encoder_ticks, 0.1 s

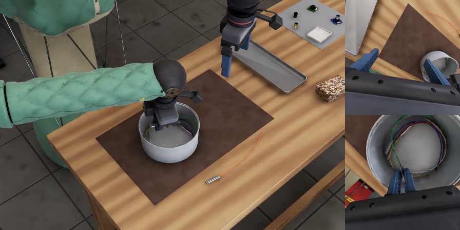R joints 92 38 -96 106 102 -90 -3, 707 -100 54, -22 -1 -97, 91 -35 -21, 11. L joints 103 41 -95 106 100 -90 86, 749 132 178, 0 0 -100, 36 -93 0, 110. Torso joints 463. Camera 1296 -509 922, -51 40 -76, 63 77 -2
3097,2478,960,3248,3207,1019,2018,11,3221,2513,962,3256,3185,1023,3025,110,463

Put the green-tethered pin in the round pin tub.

3073,2494,961,3251,3202,1062,1976,0,3221,2513,963,3256,3186,1022,3024,110,462
